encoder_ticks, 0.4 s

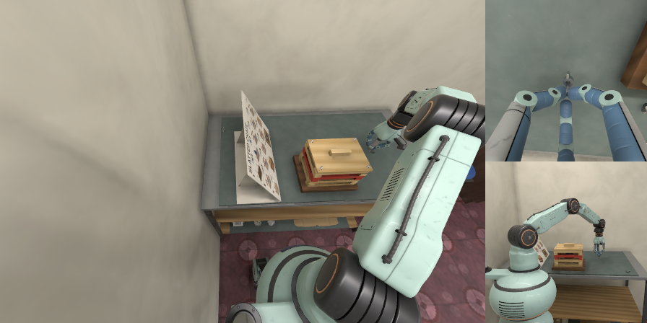R joints 40 60 58 3 58 -108, 508 -431 85, 1 -2 -100, 40 92 -1, 8, tips 0 -6 145, 7 7 142, -17 10 146. Torso joints 319. Base. Camera 38 206 737, 54 -3 -84, -5 -100 0
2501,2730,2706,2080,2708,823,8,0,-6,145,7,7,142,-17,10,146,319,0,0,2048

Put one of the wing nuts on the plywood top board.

2459,2559,2890,2074,2669,514,0,0,-2,143,3,1,138,-17,10,146,319,0,0,2048
